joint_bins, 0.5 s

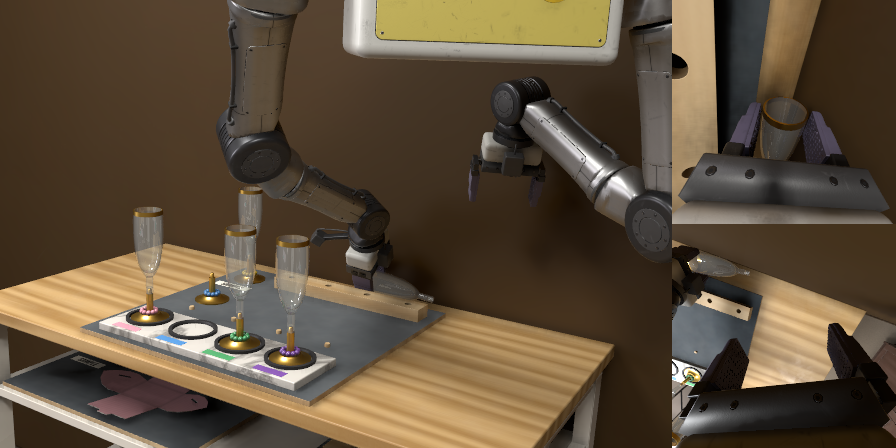R joints -3 15 -23 129 5 -105 37, 359 -166 1115, 29 0 -96, -14 -99 -5, 94. L joints 35 10 -74 56 15 -40 125, 550 35 903, 50 -16 -85, 72 -47 51, 52. Torso joints 731. Base. Camera -977 247 1379, 97 -9 -23, -8 -100 3

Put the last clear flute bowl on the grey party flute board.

128 128 128 128 128 128 128 255 128 128 128 129 128 127 128 113 128 128 128 128
